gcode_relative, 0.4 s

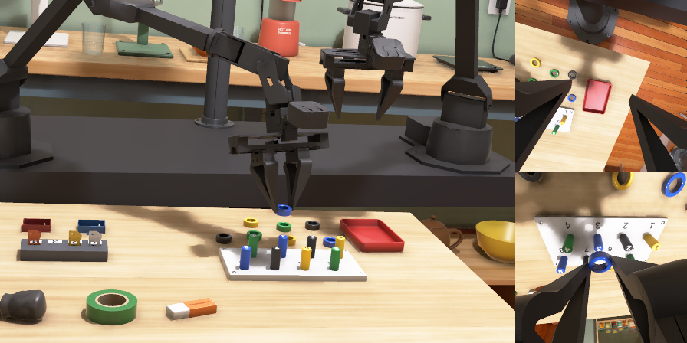R 502 -59 89, 34 8 -94, -21 98 1, 24. L 337 113 192, -6 2 -100, 7 100 2, 66. Camera 1632 -449 480, -92 28 -28, 27 96 9

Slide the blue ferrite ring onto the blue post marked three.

T1 G91 G1 X5.0 Y4.5 Z-16.9 A0.1 B-0.2 C-0.3 S13.5
